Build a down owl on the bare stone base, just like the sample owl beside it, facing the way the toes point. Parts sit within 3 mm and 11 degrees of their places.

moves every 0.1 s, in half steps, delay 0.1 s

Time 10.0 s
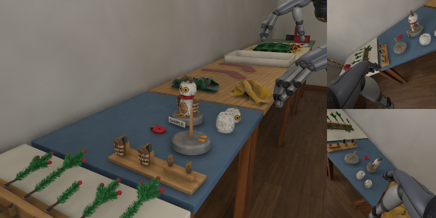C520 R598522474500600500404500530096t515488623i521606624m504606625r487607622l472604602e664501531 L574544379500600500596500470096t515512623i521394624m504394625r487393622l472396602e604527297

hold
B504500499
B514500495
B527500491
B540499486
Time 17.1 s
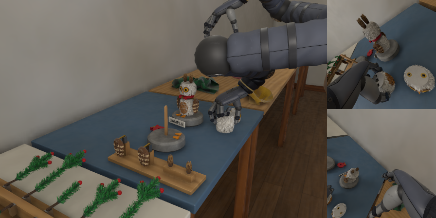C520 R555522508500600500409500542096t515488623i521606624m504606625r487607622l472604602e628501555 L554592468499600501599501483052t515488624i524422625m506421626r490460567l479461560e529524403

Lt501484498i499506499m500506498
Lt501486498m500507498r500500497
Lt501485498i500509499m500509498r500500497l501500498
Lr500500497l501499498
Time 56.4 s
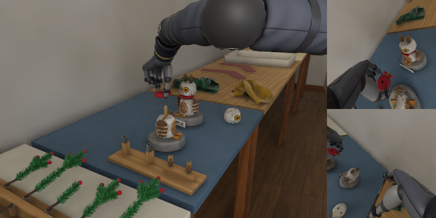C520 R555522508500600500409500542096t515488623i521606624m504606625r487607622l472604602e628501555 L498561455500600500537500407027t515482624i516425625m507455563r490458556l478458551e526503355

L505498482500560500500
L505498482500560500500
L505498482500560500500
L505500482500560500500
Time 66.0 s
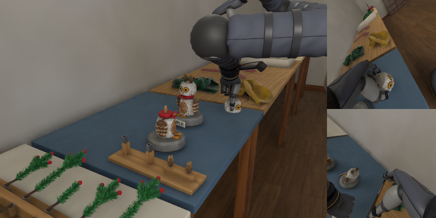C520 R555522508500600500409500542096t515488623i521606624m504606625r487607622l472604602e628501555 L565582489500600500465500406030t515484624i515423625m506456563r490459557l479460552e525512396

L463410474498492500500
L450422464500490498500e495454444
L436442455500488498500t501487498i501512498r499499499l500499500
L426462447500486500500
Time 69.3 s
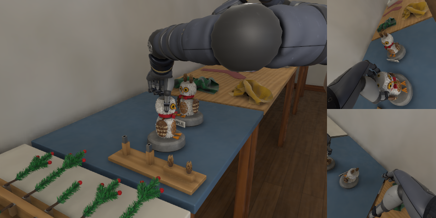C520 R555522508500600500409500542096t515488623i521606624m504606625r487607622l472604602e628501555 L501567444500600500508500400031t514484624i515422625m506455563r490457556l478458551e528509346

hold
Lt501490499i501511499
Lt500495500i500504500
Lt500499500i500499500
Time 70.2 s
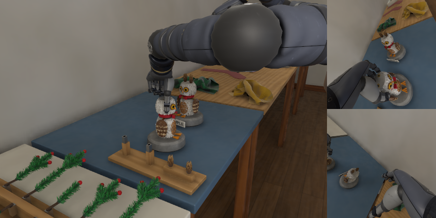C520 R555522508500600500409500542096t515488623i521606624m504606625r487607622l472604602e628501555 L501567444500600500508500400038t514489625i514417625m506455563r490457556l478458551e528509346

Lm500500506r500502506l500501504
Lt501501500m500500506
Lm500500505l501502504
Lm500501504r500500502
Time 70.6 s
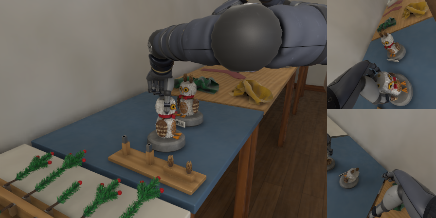C520 R555522508500600500409500542096t515488623i521606624m504606625r487607622l472604602e628501555 L501567444500600500508500400043t515493625i514414625m506456570r490459562l478459555e528509346

Lr500500502l501501503
Lr500500502
Lr500500502
L502496500
L502480500e502482498
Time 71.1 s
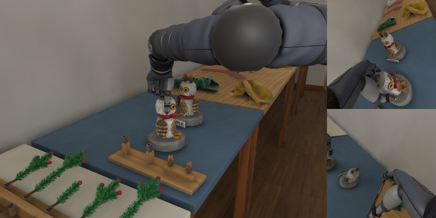C520 R555522508500600500409500542096t515488623i521606624m504606625r487607622l472604602e628501555 L501567444500600500508500400043t515493625i514414625m506457574r490459565l479461559e528509346

L500462498
L500450490500506500500
L501448476500514500500t500497500i501504500
L504468446500530500500t500490500i501512500
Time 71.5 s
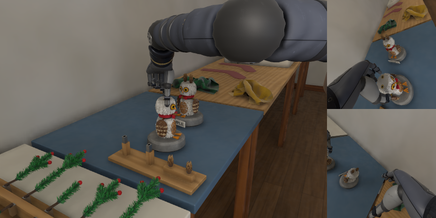C520 R555522508500600500409500542096t515488623i521606624m504606625r487607622l472604602e628501555 L501562443500600500507500400043t515493625i514414625m506457574r490459566l479461559e529506345

L504488418500544500500t500490500i501512500
L504502404500552498500t500490500i500512500
L504508404500554498500t500491500e520512461
L506516406500554498500t500491500i500505500
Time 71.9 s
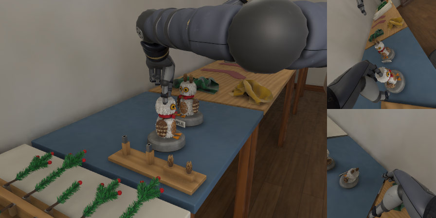C520 R555522508500600500409500542096t515488623i521606624m504606625r487607622l472604602e628501555 L502556427500600500477500403026t515483625i515427625m506457574r490459566l479461559e532508336

L506524408498554500500t500501500i500502500
L504544414498550500500t500497499i500508499m500500499r500500499
L503560424498544498500t500496500i500503500m500500501r500500501
L503576444498532498500t500495499i500502499m500499500r500500501
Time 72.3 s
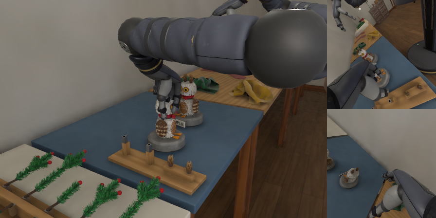C520 R555522508500600500409500542096t515488623i521606624m504606625r487607622l472604602e628501555 L503562408499600501442500419018t515478625i515433625m507457574r490459565l479461559e536511330

L502580466500520500500t500492499i500505499m500500498r500500499l500500499e500518500
L501566482t500499500i500499500m499500500r500501500l500500501e500516502
L500544494m500500501e498516504
L502526498498500500500r500500501e498508504
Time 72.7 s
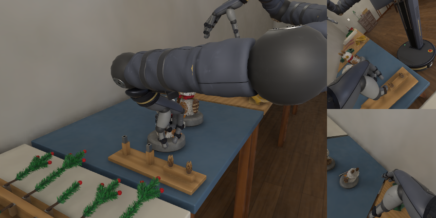C520 R555522508500600500409500542096t515488623i521606624m504606625r487607622l472604602e628501555 L503576399500600500429500430009t515471624i515437624m507457573r490460565l478461559e537516330

L502510500
hold
hold
hold
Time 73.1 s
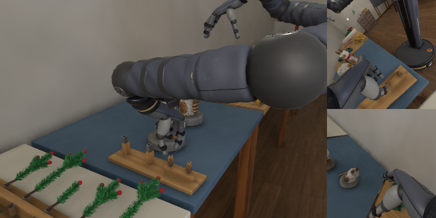C520 R555522508500600500409500542096t515488623i521606624m504606625r487607622l472604602e628501555 L503581399500600500429500430012t515473624i516434625m507456574r490460566l478461560e536517330

hold
L500518500
L500536500502502500500
L500540500
L500532500
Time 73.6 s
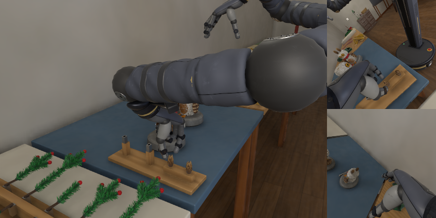C520 R555522508500600500409500542096t515488623i521606624m504606625r487607622l472604602e628501555 L503583399500600500429500430013t515473624i516434625m507456574r490460566l478461560e536518331

L500518500
hold
hold
Lt500495500i500502500
Lt500494500i500503500
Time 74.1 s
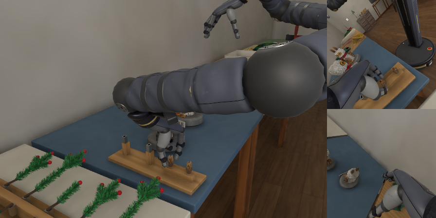C520 R555522508500600500409500542096t515488623i521606624m504606625r487607622l472604602e628501555 L503589399500600501428501431013t515473624i516434625m507456574r490460566l478461560e536520332

Li500503500
Lt500495500i500503500
Lt500496500i500503500
Lt500496500i500504500
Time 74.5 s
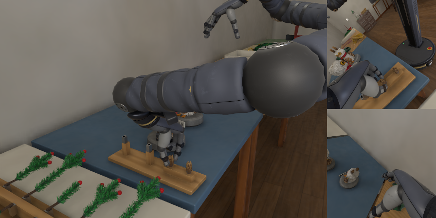C520 R555522508500600500409500542096t515488623i521606624m504606625r487607622l472604602e628501555 L503589399500600501428501431006t515467624i516437625m507456574r490460566l478461560e536520332

Lt500496500i500504500
Lt500498499i500501499l501500499
Lt500494497i501505498m500500498r500500498l501500498
Lt500493497i501506498m500500497r500500497l501500497
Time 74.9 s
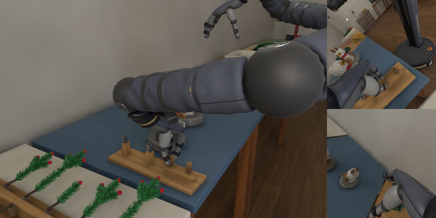C520 R555522508500600500409500542096t515488623i521606624m504606625r487607622l472604602e628501555 L503589399500600501428500430001t515464625i515439625m507456574r490460566l479461560e536520332

Lm500500497r500500497
Lm500500497r500500497l501500497
Lm500500497r500500497
Lt501494499m500500497r500500497l500500498
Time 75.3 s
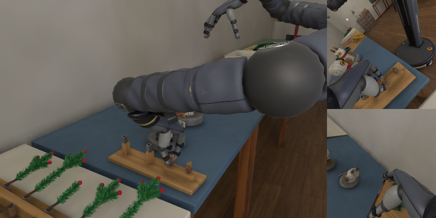C520 R555522508500600500409500542096t515488623i521606624m504606625r487607622l472604602e628501555 L503589399500600501428500430001t515463624i516440625m507456571r490460563l479461557e536520332

Lm500500497r500500497l500500498
L500498500
L500488500m500500497r500499498l500499498
L500474502500498500500
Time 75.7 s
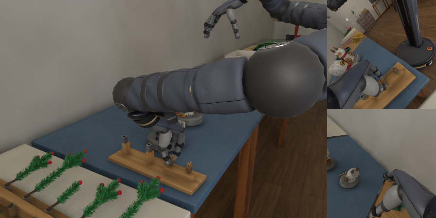C520 R555522508500600500409500542096t515488623i521606624m504606625r487607622l472604602e628501555 L503589399500600500428500431001t515464624i516440625m507456567r490460559l479461554e536520332

L500464506500492500500
L501460512500482500500r500499499l500499499
L499456526500466500500e507476484
L496452538500452500500
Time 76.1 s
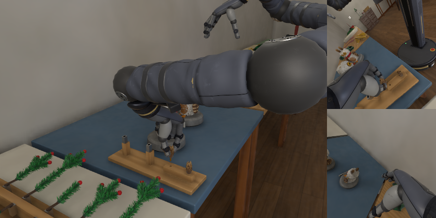C520 R555522508500600500409500542096t515488623i521606624m504606625r487607622l472604602e628501555 L503583400500600500431500427001t515463624i516440625m507456565r490459558l479460553e537518330

L496452542500444500500
L496454544500442500500
L498456544500442500500
L498456546500442500500
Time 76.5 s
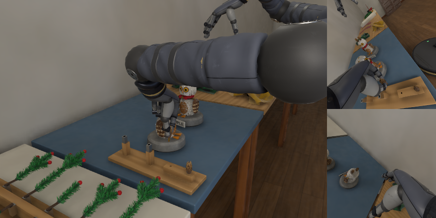C520 R555522508500600500409500542096t515488623i521606624m504606625r487607622l472604602e628501555 L502573408500600500462500408001t515463624i516440625m507456565r490459558l478459552e539514326

L496456546500442500500
L496456546502442500500
L496456546502440500500e493468512
L498456546500440500500
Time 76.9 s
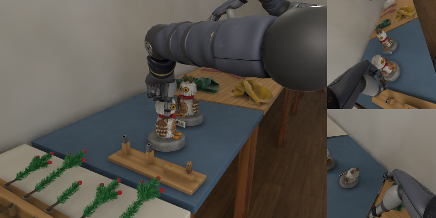C520 R555522508500600500409500542096t515488623i521606624m504606625r487607622l472604602e628501555 L501563418500600500504500400001t515463624i516440625m507456565r490459558l478459552e539509326

L498456546500440500500
L496458546500440498500
L496458544500442500500
L496462544500442500500
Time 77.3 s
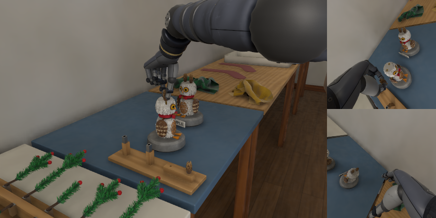C520 R555522508500600500409500542096t515488623i521606624m504606625r487607622l472604602e628501555 L501554428500600500547500412001t515463624i516440625m507456565r490459558l478459552e536502332

L496474544502442500500
L498490542502446500500
L499512530500462500500e482484547
L499528514500480500500e489498529
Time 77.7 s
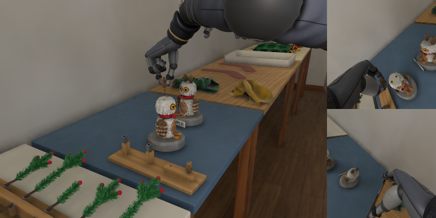C520 R555522508500600500409500542096t515488623i521606624m504606625r487607622l472604602e628501555 L500547437500600500579500439001t515463624i516440625m507456565r490459558l478459552e530498344

L498522504500492500500
hold
hold
hold
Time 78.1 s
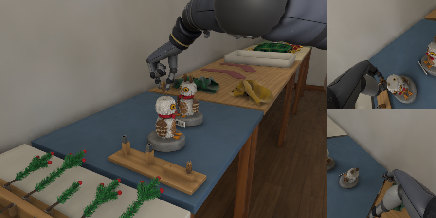C520 R555522508500600500409500542096t515488623i521606624m504606625r487607622l472604602e628501555 L499551441500600500587500451001t515463624i516440625m507456565r490459558l478459552e529497347

L502506498502500506500
L504510498504498510500
L506512496504498510500
L504512498504500508500
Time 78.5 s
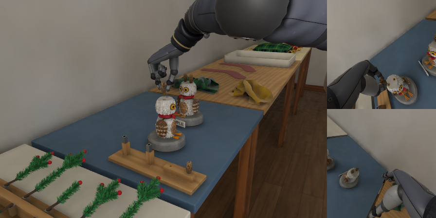C520 R555522508500600500409500542096t515488623i521606624m504606625r487607622l472604602e628501555 L500552440497600501587503451001t515463624i516440625m507456565r490459558l478459552e529498346

L502514500
L500516500500500502500
L502516500
L502516500
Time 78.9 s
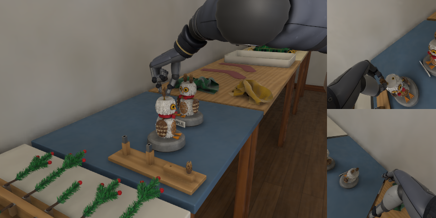C520 R555522508500600500409500542096t515488623i521606624m504606625r487607622l472604602e628501555 L500555440492600503587508451001t515463624i516440625m507456565r490459558l478459552e529500345

L500510500
hold
hold
hold
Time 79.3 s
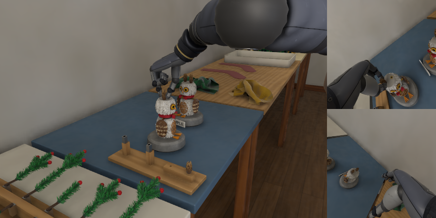C520 R555522508500600500409500542096t515488623i521606624m504606625r487607622l472604602e628501555 L500557440492600503587508451001t515463624i516440625m507456565r490459558l478459552e529501346

Lt501497499i500503499
Lt500499500i500501500
Lt500502500i500498500
Lt500503500i500497500
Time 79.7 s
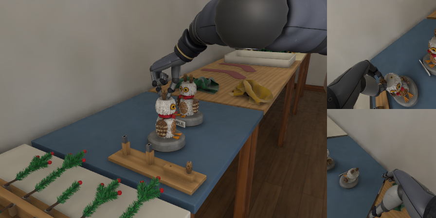C520 R555522508500600500409500542096t515488623i521606624m504606625r487607622l472604602e628501555 L500557440492600503587508451002t515464625i516439625m507456565r490459558l478459552e529501346

Lt500503500i500497500
Lt500503500m500500501
Lt500504500i500501500m500501504r500500502l500501502
Lt500503500i500501500m500501505r500501506l501502505
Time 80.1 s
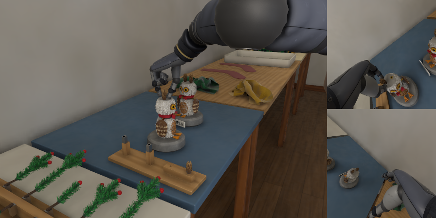C520 R555522508500600500409500542096t515488623i521606624m504606625r487607622l472604602e628501555 L500557440492600503587508451006t515467624i516436625m507456565r490459558l478459552e529501346

Lm499500504
Li499500500m499499504r500501504l500500503
Lr500500502l500500503
Lr500500502l500500502
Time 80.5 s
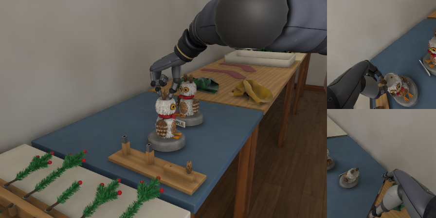C520 R555522508500600500409500542096t515488623i521606624m504606625r487607622l472604602e628501555 L500557440492600503587508451008t515470624i516437625m506457571r490460563l479461557e529501346

Lm500500502
L502488500r500500502l500500501
L504468498m500500502
L505460488500510500500t500503500i500497500
L511470469500526500500
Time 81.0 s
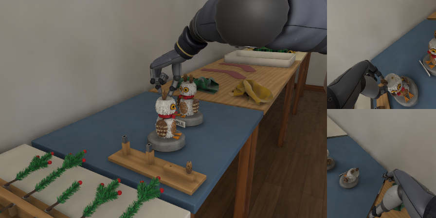C520 R555522508500600500409500542096t515488623i521606624m504606625r487607622l472604602e628501555 L500556440492600503587508451008t515470624i515437625m506456573r490460566l478461559e529500345

L514490451500540498500t500502500e535504430
L515514439498552496500e544514416
L517528433498558496500e549518422
L517532433498560498500
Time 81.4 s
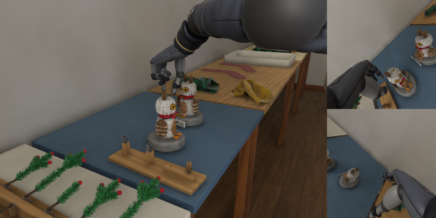C520 R555522508500600500409500542096t515488623i521606624m504606625r487607622l472604602e628501555 L503552431494600504570507429012t515473624i515434625m506456575r490460566l478461560e536501331

L517532435498560498500
L517534435498560498500
L517534433496560498500
L517532433496560498500
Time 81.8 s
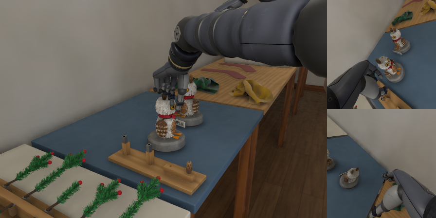C520 R555522508500600500409500542096t515488623i521606624m504606625r487607622l472604602e628501555 L507559416498600504533505406012t515473624i515434625m506456575r490460566l478461560e546506318

L519534435496560500500
L519536435496560500500
L519544437496560500500
L517554439496556500500
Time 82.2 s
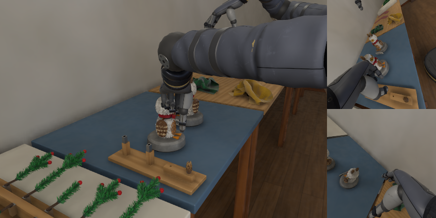C520 R555522508500600500409500542096t515488623i521606624m504606625r487607622l472604602e628501555 L511567402500600502489502401012t515473624i515434625m506456575r490460566l478461560e551510313

L514558451498544500500
L507554470498528500500
L503538488498514500500
L502516498
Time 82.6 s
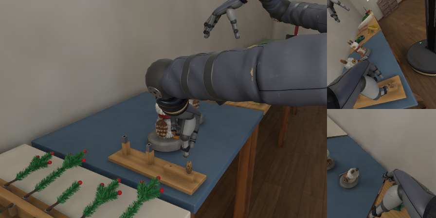C520 R555522508500600500409500542096t515488623i521606624m504606625r487607622l472604602e628501555 L514578391500600501458501409012t515473624i515434625m506456575r490460566l478461560e551512313

hold
hold
hold
L500518498e498496500
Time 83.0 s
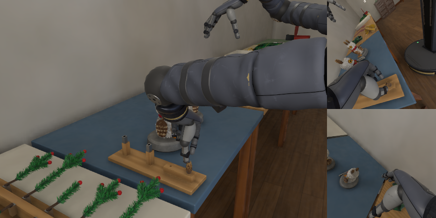C520 R555522508500600500409500542096t515488623i521606624m504606625r487607622l472604602e628501555 L514580391500600500456500410012t515473624i515434625m506456575r490460566l478461560e550513314

L500536498
L500540500
L502532500
L500518500
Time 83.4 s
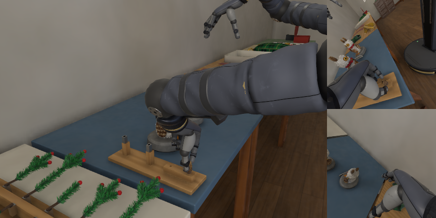C520 R555522508500600500409500542096t515488623i521606624m504606625r487607622l472604602e628501555 L514587391500600500456500410012t515473624i515434625m506456575r490460566l478461560e549513315

hold
hold
Lt500495500i500504500
Lt500494500
Li500505500
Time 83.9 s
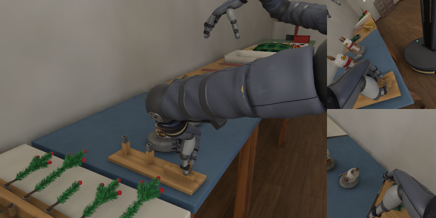C520 R555522508500600500409500542096t515488623i521606624m504606625r487607622l472604602e628501555 L514589391500600500456500410011t515472624i515435625m506456575r490460566l478461560e549514315

Lt500495500i500505500
Lt500496500i500505500
Lt500495500i501505500
Lt500497499i500503499r500500499
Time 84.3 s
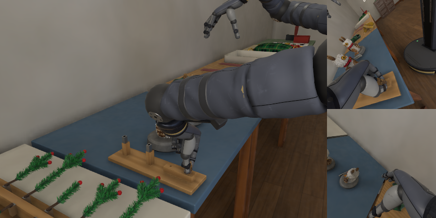C520 R555522508500600500409500542096t515488623i521606624m504606625r487607622l472604602e628501555 L514589391500600500456500410002t515466625i515440626m506456575r490460566l478461560e549514315

Lt501493497i501507497m500500497r500500497l501500498
hold
Lt501491498i501508498m500500497r500500497l501500497
Lm500500497r500500497
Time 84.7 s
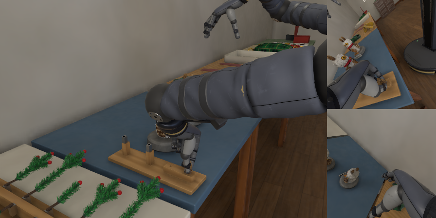C520 R555522508500600500409500542096t515488623i521606624m504606625r487607622l472604602e628501555 L514589391500600500456500410001t515465624i516441625m506456572r491460564l479461558e549514315

Lm500500497l500500497
Lm500500497r500500497
L502498500
L502488500m500500497r499499498l500499498
